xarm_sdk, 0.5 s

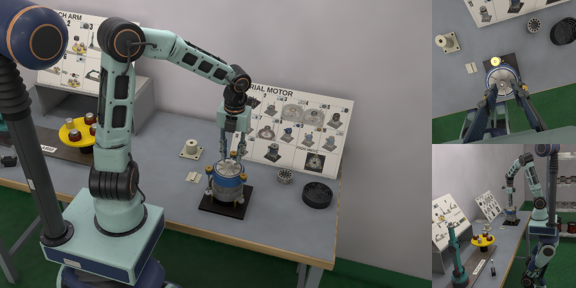R 345 -239 205, 1 0 -100, 0 -100 0, 36. Base. Camera -639 -455 1057, 75 21 -63, 29 -96 3
arm.set_servo_cartesian([344.8, -238.6, 205.2, 179.7, -0.5, 0.1])
arm.set_gripper_position(222)
base.move(0.0, 0.0, 0.0)

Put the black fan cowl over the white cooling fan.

arm.set_servo_cartesian([376.6, -334.7, 201.4, 179.6, -0.2, -3.8])
arm.set_gripper_position(413)
base.move(-0.2, 0.1, 0.0)
